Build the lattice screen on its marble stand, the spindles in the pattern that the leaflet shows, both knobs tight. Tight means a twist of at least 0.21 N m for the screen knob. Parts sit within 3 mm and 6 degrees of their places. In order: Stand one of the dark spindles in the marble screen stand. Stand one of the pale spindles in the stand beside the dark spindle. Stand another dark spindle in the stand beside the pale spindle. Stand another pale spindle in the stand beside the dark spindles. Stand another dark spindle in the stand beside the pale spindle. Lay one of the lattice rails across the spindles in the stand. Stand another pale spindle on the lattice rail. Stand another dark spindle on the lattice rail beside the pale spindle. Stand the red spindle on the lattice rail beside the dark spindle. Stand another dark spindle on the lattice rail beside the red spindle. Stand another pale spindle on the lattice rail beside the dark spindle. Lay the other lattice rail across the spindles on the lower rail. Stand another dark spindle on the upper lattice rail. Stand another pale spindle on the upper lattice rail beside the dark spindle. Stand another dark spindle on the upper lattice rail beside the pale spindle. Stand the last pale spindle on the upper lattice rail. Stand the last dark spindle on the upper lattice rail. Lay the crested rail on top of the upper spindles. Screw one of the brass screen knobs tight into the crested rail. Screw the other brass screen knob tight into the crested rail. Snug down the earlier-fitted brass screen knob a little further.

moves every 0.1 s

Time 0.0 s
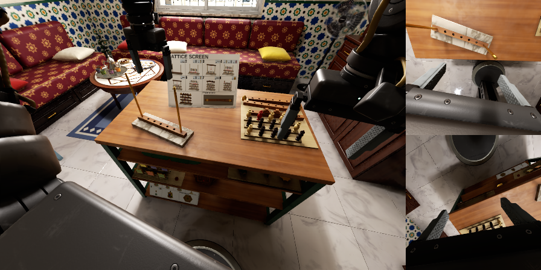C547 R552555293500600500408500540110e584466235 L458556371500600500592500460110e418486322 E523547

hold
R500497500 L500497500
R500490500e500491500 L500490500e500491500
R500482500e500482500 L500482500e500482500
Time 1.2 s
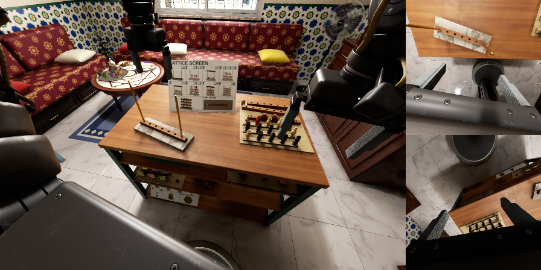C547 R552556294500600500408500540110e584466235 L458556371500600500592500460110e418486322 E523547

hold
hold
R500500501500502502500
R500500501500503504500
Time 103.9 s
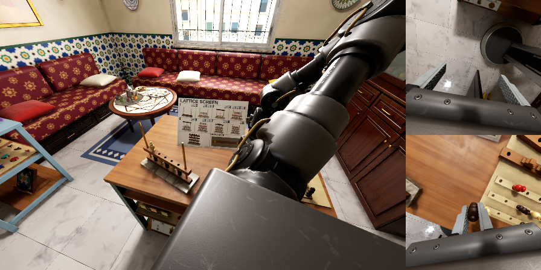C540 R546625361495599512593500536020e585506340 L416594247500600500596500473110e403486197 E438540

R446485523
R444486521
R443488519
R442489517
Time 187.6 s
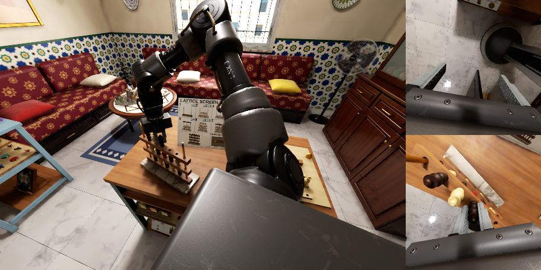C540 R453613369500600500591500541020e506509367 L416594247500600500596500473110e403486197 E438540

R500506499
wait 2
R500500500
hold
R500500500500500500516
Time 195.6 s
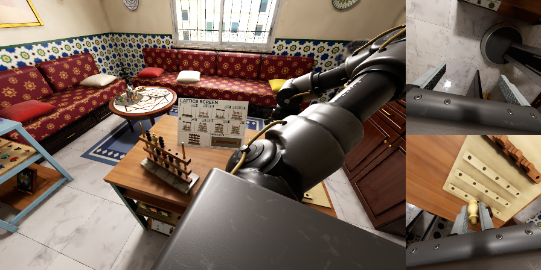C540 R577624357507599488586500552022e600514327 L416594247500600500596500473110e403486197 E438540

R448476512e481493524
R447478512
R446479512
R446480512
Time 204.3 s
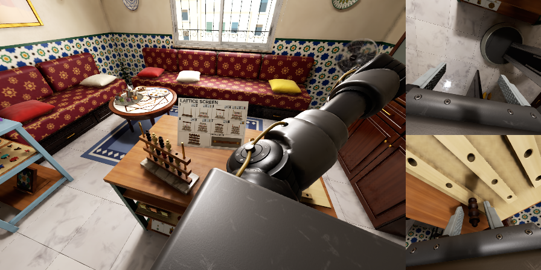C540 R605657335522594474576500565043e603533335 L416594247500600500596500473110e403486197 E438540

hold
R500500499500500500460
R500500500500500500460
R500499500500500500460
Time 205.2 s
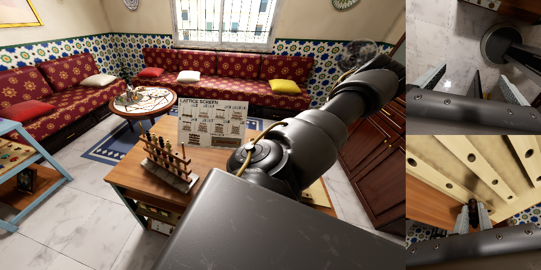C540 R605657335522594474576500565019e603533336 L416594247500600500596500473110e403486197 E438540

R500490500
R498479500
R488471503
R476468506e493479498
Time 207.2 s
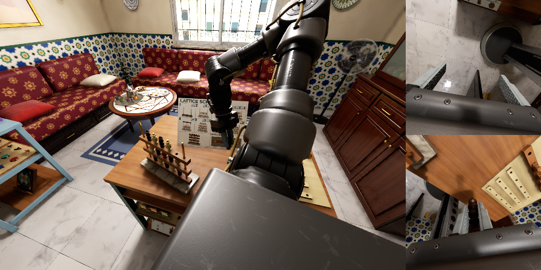C540 R523606359523594474576500565019e560506359 L416594247500600500596500473110e403486197 E438540

R442492516
R442493515
R441494513
R439494510e444496506
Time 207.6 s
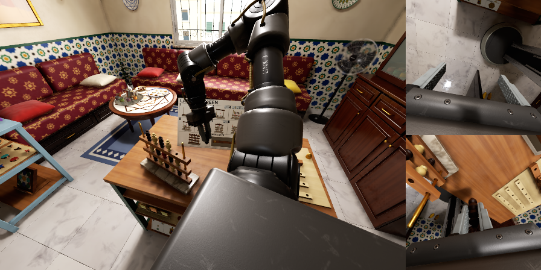C540 R500604365523594474576500565019e538504365 L416594247500600500596500473110e403486197 E438540

R439495505e446498503
R440496500
R447498488
R456501478
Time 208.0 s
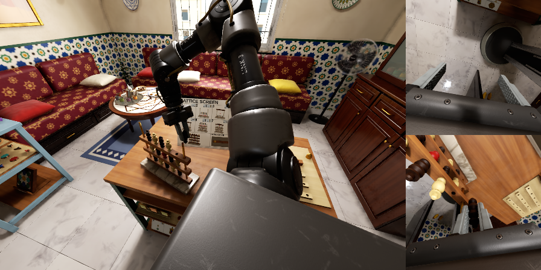C540 R478603363523594474576500565019e518503365 L416594247500600500596500473110e403486197 E438540

R468505476
R479507482e483508502
R490506490e493508504
R497503497e498505503
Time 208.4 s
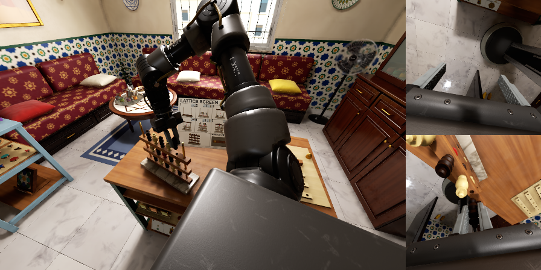C540 R471605357522594474576500565019e510505365 L416594247500600500596500473110e403486197 E438540

hold
R500500500500500500500
hold
R500503500
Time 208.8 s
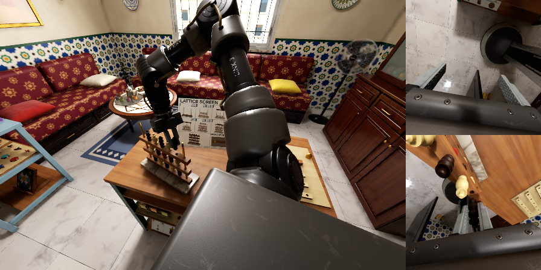C540 R470605357522594474576500565019e510505366 L416594247500600500596500473110e403486197 E438540

R500511500
R500516501
R500516501
R500513500
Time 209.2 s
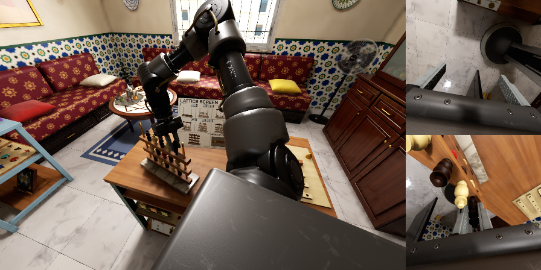C540 R470611357522594474576500565019e508508367 L416594247500600500596500473110e403486197 E438540

R500511499
R500508499
R500505500
hold
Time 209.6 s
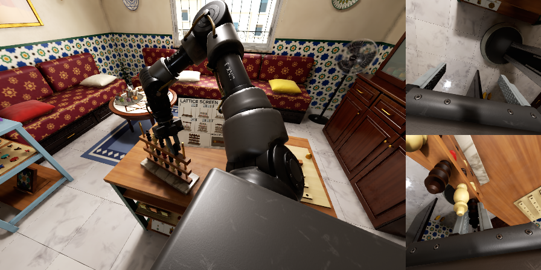C540 R470614357522594474576500565019e507510368 L416594247500600500596500473110e403486197 E438540

hold
hold
R500499500500500500517
hold
R500500500
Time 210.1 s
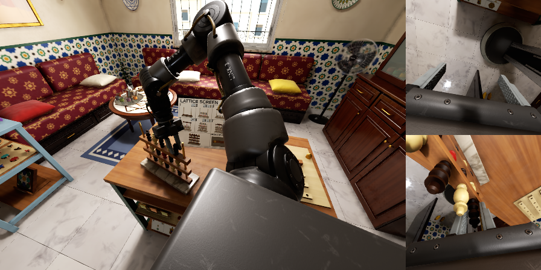C540 R471614357522594474576500565033e507510368 L416594247500600500596500473110e403486197 E438540

hold
hold
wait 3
R500489500
R501477500
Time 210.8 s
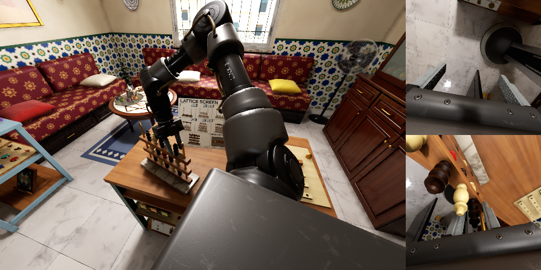C540 R471613357522594474576500565036e508510368 L416594247500600500596500473110e403486197 E438540

R503462502
R508454505
R517452509501498501500
R528457511502495501503
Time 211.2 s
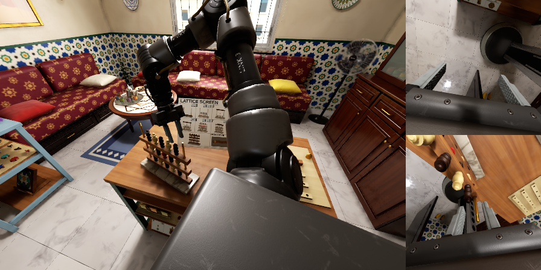C540 R474596359521594475576500565036e515500363 L416595247500600500596500473110e403486197 E438540

R541470510504491503500
R551482509505488505504e557493493
R557495508505486505500e564504497
R557504508505486505500e561506494
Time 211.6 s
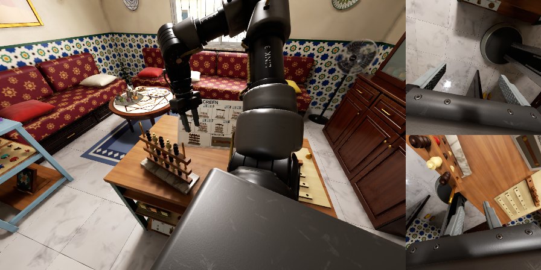C540 R492587362519597483566501575040e536496359 L416594247500600500596500473110e403486197 E438540

R556512509504488505500e555502488
R554516510504490504500e552506488
R553520511503492503500e550514490
R552522511503493503500e544511487
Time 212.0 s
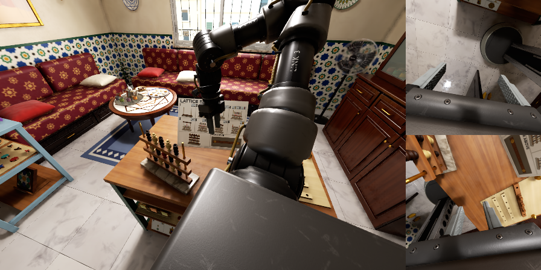C540 R514593366514599490554501584040e559499355 L416594247500600500596500473110e403486197 E438540

R552524512502494503500e539508484
R552525513502494502500
R550526513502494502500
R550526513502494502500
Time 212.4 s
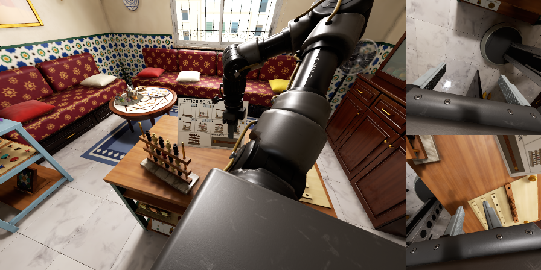C540 R534603371511599494547501589040e574504349 L416594247500600500596500473110e402486197 E438540

R549526513502495502500
R549527513502496502500
R549527513502496502500
R549527513501496502500
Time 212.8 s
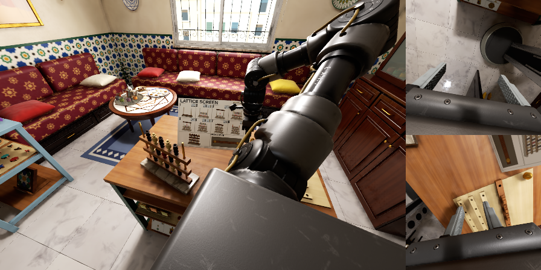C540 R554614376507600496541501591040e585509343 L416594247500600500596500473110e402486197 E438540

R549528513501496502500
R548528513501496502500
R548529513502496502500
R548529513502496502500
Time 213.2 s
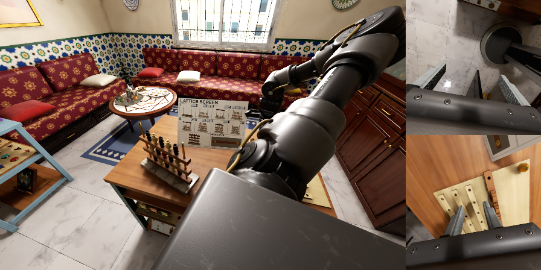C540 R573626381504600498535501594040e591514341 L416594247500600500596500473110e403486197 E438540

R548529513501495502500
R547529513501495502500
R544529512501496502500
R539528511501497501500
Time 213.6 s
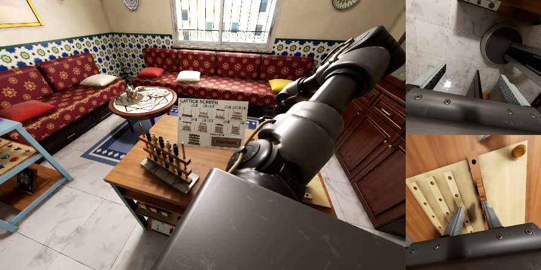C540 R592638386501600499529501596040e594522342 L416594247500600500596500473110e402486197 E438540

R531524508501498501500
R520518505501498501500
R509510502
R503503501
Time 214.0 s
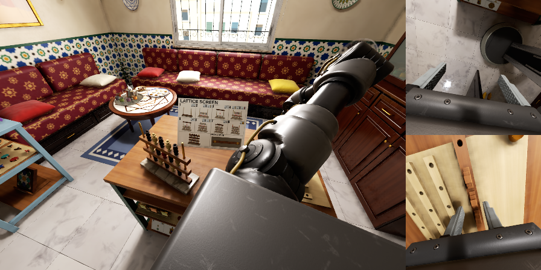C540 R601646388499600500527501596040e594529345 L416594247500600500596500473110e402486197 E438540

R500500500
hold
hold
hold
R500510499
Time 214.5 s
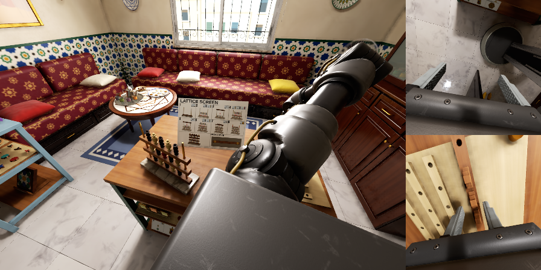C540 R601646389500600500527500596040e594529345 L416594247500600500596500473110e403486197 E438540

R500521499e501516505
R499532500e499524510
R500536500e498527511
R500532500e497523510
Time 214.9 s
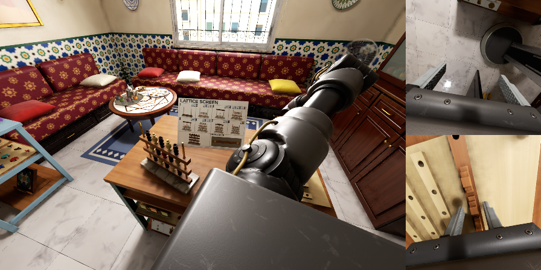C540 R601656388500600500527500596040e594537349 L416594247500600500596500473110e403486197 E438540

R500524500e498519507
R500512500e498509504
R500504499
hold
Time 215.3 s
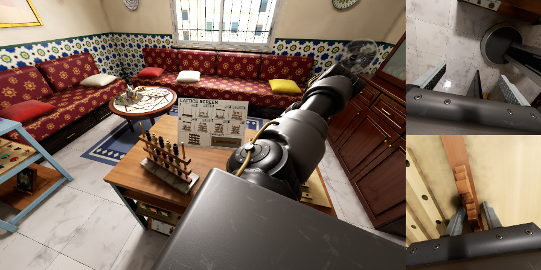C540 R601663388500600500527500596040e593542351 L416594247500600500596500473110e403486197 E438540

R500500500500500500460
R500500500
hold
hold
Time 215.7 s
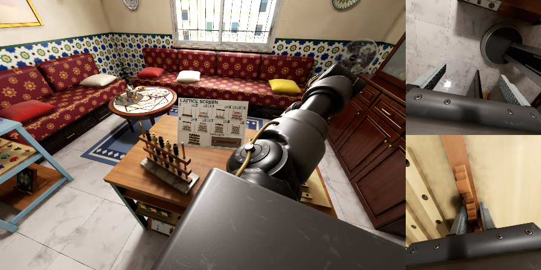C540 R601663388500600500527500596025e593542351 L416594247500600500596500473110e403486197 E438540

hold
hold
hold
R500489500
R498477500
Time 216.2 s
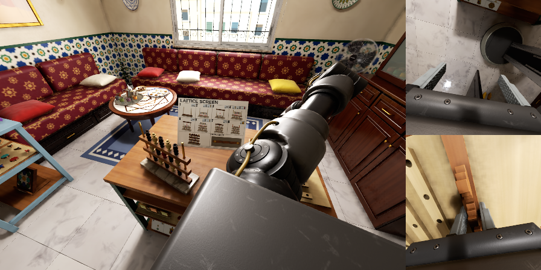C540 R601661388500600500527500596025e593541350 L416594247500600500596500473110e403486197 E438540

R490467497
R479463494
R468459492e503469485
R461456491
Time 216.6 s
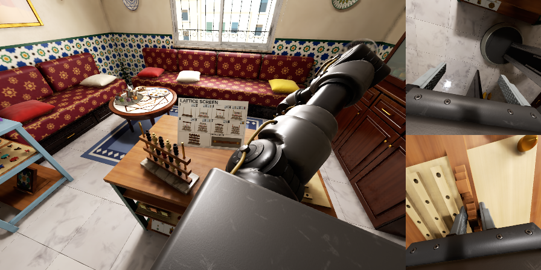C540 R592646386500600500527500596025e594530345 L416594247500600500596500473110e403486197 E438540

R458455490
R458456490
R457457490
R456458490500500500500
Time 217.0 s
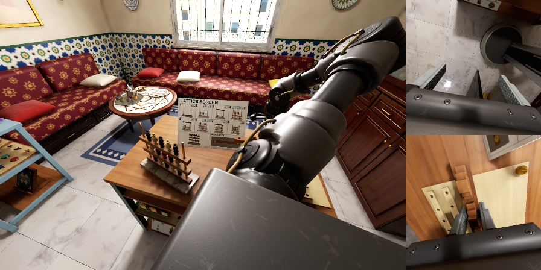C540 R577631383500600500527500596025e593518340 L416594247500600500596500473110e403486197 E438540

R455460491e493480493
R453461492500501500500
R452464492499502501500
R450466493499502501500
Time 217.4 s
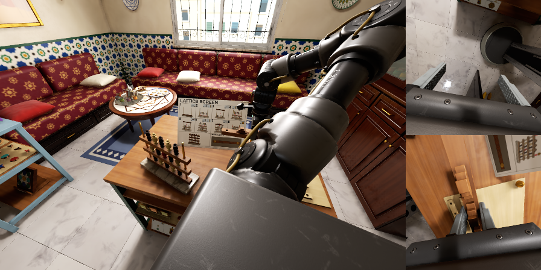C540 R556613380500600500528500596025e589509339 L416594247500600500596500473110e403486197 E438540

R448469494500503500500
R446472494500504500500
R444476495500505501500
R442479496499506501500
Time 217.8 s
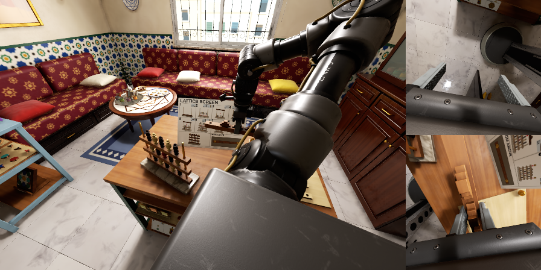C540 R535602378500600500534500594025e581505344 L416594247500600500596500473110e403486197 E438540

R440483498499506501500
R440487499500507500500
R439488498500507500500
R439489497500506501500
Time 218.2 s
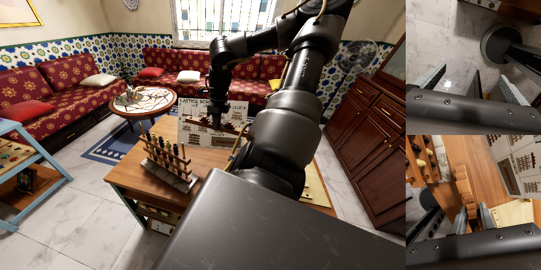C540 R511597377501600500543500590025e566504354 L416594247500600500596500473110e403486197 E438540

R440489495500506501500
R440489494501505501500
R439489493501505501500
R438490492500504501500
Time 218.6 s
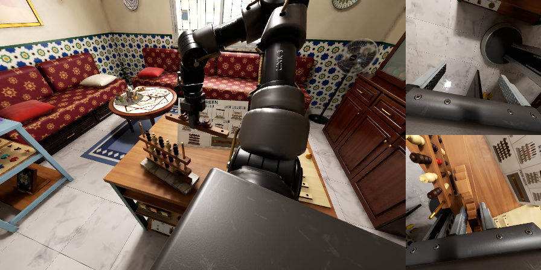C540 R487593375501600500550499587025e545499360 L416594247500600500596500473110e403486197 E438540

R438491490500504501500
R439492488500503501500e446491499
R442493488500503501500e451499501
R446494490500502501500e456507504
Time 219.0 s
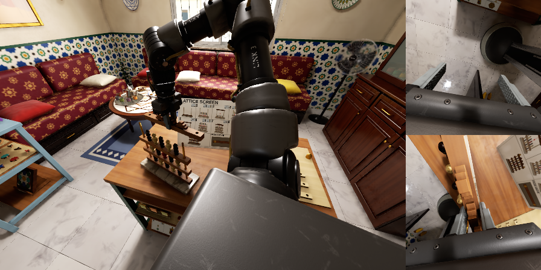C540 R464591370501600500554500584025e523496360 L416594247500600500596500473110e403486197 E438540

R457497492500502501500e466511506
R469500495e476512506
R484501497
hold
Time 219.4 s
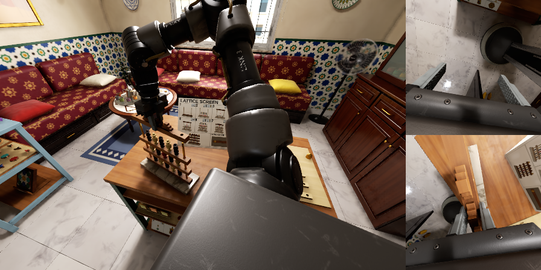C540 R453591368500600500555500583025e512500362 L416594247500600500596500473110e403486197 E438540

hold
hold
R500499500
R499502500
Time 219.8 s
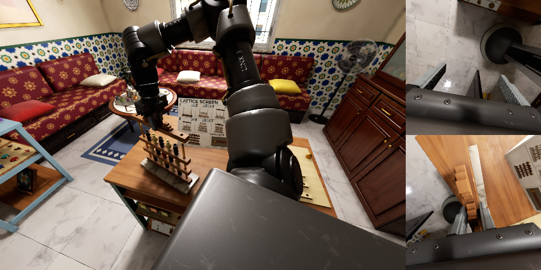C540 R453591368500600500555500584025e512499362 L416594247500600500596500473110e403486197 E438540

R499507501
R500511501
R500511500
R500509500
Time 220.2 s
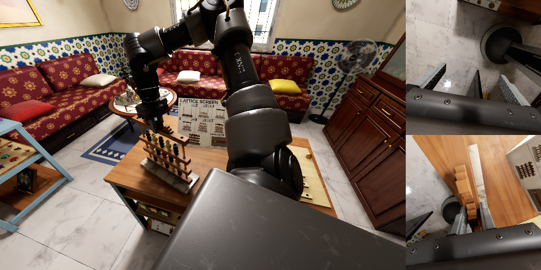C540 R453595369500600500555500584025e511501363 L416594247500600500596500473110e403486197 E438540

R500508500
R500508499
R500508499
R500508500
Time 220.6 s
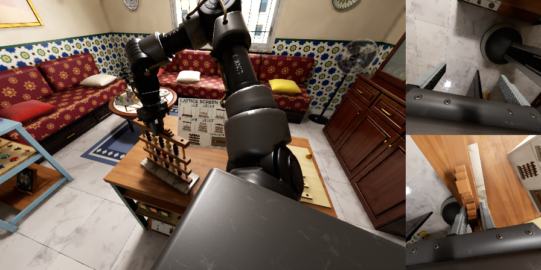C540 R453598369500600500555500584025e510503364 L416594247500600500596500473110e403486197 E438540

R500508500
R500508500
R500508499
R500508500
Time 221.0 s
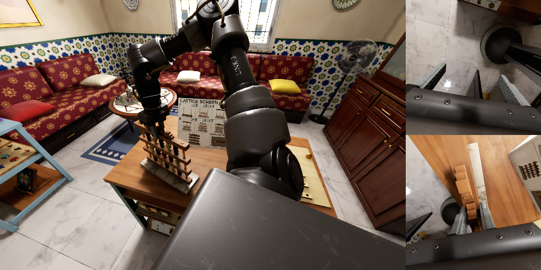C540 R453602369500600500555500584025e509505365 L416594247500600500596500473110e403486197 E438540

R500509500
R500507500
hold
hold
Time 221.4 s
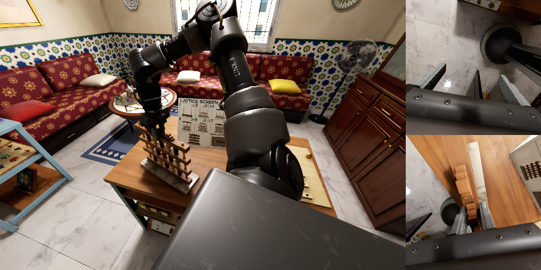C540 R453604369500600500555500584025e509506366 L416594247500600500596500473110e403486197 E438540

hold
R500500500500500500515
hold
hold
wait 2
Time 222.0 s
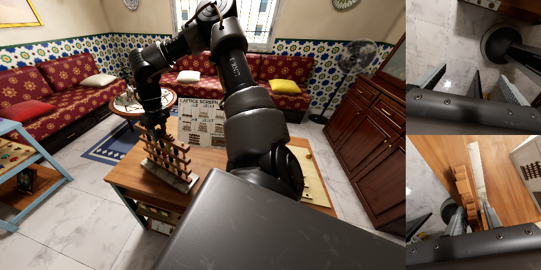C540 R453604369500600500555500583040e509506366 L416594247500600500596500473110e403486197 E438540

hold
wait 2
R500492499
R500484499
R500476500
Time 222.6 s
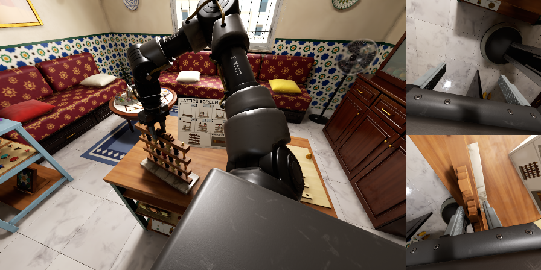C540 R453600368500600500555500584040e510504365 L416594247500600500596500473110e403486197 E438540

R501474500
R500476500
R500482500
R500490500
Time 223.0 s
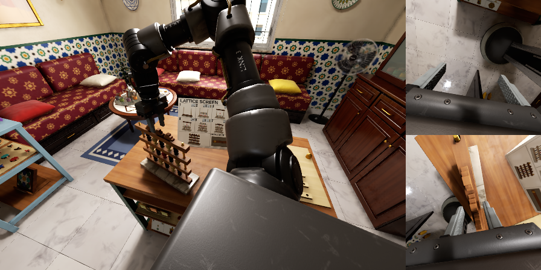C540 R453592369500600500555500584040e511500362 L416594247500600500596500473110e403486197 E438540

hold
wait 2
L500501500
Re501504500 L500504500e500504500
R500499500e502506499 L500507500e501507500
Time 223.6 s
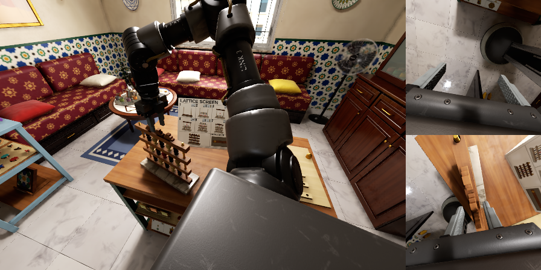C540 R453591369500600500555500583040e512499362 L416595247500600500596500473110e403486197 E438540

Re502507497 L500510500e501510499
Re502506495 L500512500e500512500
Re502508494 L500515499e500515500
Re502509494 L500517499e500517500
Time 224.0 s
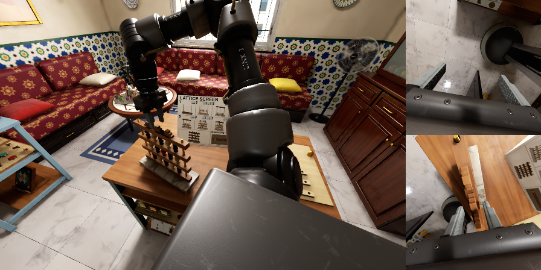C540 R453586369500600500555500584040e513497360 L416595247500600500596500473110e403486197 E438540

Re502510492 L500519500e500519499
Re502511491 L500520500e500521500
Re502511491 L500522500e500522500
Re501511491 L500522500e500522500
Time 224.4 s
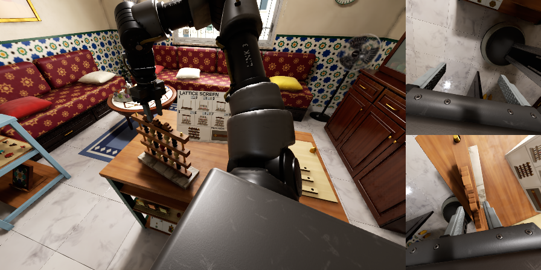C540 R453578369500600500555500583040e514493357 L416595247500600500596500473110e403486197 E438540

Re501511490 L500523500e499523501
Re500511490 L500523500e499523501
Re500512490 L500523500e499523501
Re500512489 L500523499e500523500
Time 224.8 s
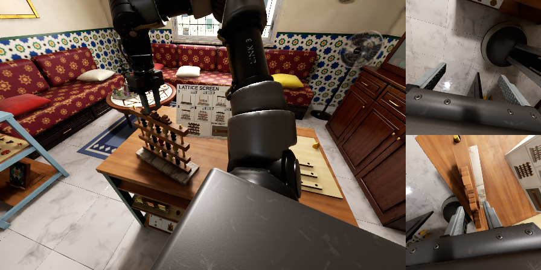C540 R453570369500600500555500584040e514490353 L416595247500600500596500473110e402488198 E438540

Re499512489 L500522500e501522499
Re498512488 L500520500e501521498
Re498512489 L500518500e502519498
Re498512493 L500516500e501517499
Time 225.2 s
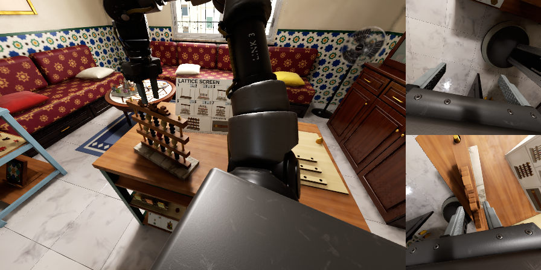C540 R453560369500600500555500584040e514485349 L416594247500600500596500473110e403486197 E438540

R500501500e498512497 L500513500e500514500
Re498510499 L500511500e500511500
L500508500e500508500
L500505499e500505500
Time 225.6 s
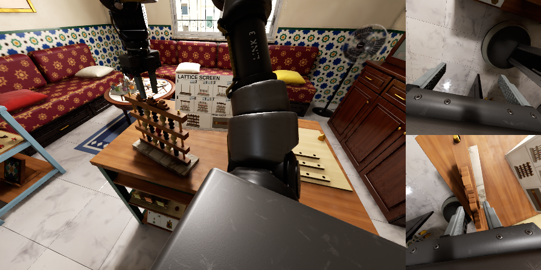C540 R453555369500600500555500583040e513484348 L416594247500600500596500473110e403486197 E438540

hold
hold
hold
R502500500
